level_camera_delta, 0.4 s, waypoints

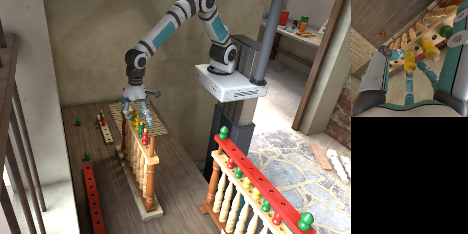R -131 653 1060, -2 100 -3, -92 -3 -39, 39, tips 0 -27 146, 112 -36 130, 16 22 146, -16 22 146, -109 -35 133. Base. Camera 1004, 4 52 85, 100 -7 0

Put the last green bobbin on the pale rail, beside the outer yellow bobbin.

R501465505500501501500t500500500i501500499m500500499r500500499l497499497
